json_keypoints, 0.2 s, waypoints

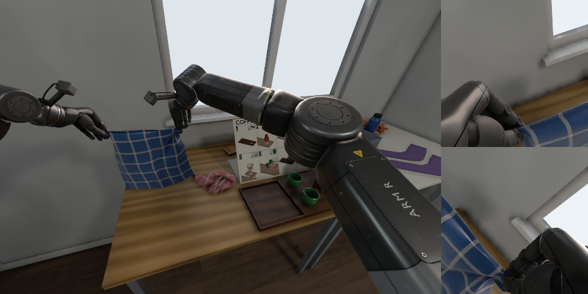R 684 56 1080, 17 2 -99, 90 40 16, 0, tips 15 42 124, 19 54 127, 4 51 126, -12 43 120, -27 49 109. L 652 292 1081, 18 -40 -90, -98 -15 -13, 0, tips 13 -44 124, 22 -49 125, 3 -49 125, -12 -47 122, -28 -49 109. Base. Camera 127 -11 1352, 82 -13 -55, -14 -99 1
{"right": {"points": [664.5, 53.8, 1198.2, 675.5, 52.4, 1078.3, 693.5, 60.4, 1081.5], "thumb": [15.4, 41.9, 124.0], "index": [19.2, 54.4, 126.6], "middle": [3.8, 51.1, 125.8], "ring": [-11.9, 43.4, 119.9], "little": [-27.2, 49.0, 109.3]}, "left": {"points": [630.3, 339.3, 1188.7, 642.3, 290.3, 1079.4, 661.9, 293.2, 1082.1], "thumb": [12.6, -44.5, 123.9], "index": [21.7, -49.5, 125.4], "middle": [3.0, -48.8, 125.4], "ring": [-12.3, -47.2, 122.0], "little": [-28.0, -49.2, 109.3]}, "base": [0.0, 0.0, 0.000]}

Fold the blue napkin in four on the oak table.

{"right": {"points": [633.4, 48.4, 1198.2, 644.0, 46.7, 1078.2, 662.7, 54.9, 1081.6], "thumb": [18.3, 69.3, 110.1], "index": [19.5, 34.1, 118.2], "middle": [4.7, 42.2, 120.8], "ring": [-11.8, 43.2, 119.8], "little": [-27.2, 48.9, 109.3]}, "left": {"points": [589.2, 335.9, 1188.4, 601.3, 286.1, 1079.4, 620.9, 289.1, 1082.1], "thumb": [18.8, -71.8, 110.1], "index": [19.4, -31.8, 116.8], "middle": [4.7, -41.0, 121.3], "ring": [-12.3, -47.6, 122.0], "little": [-27.8, -49.4, 109.3]}, "base": [0.0, -0.4, 0.000]}
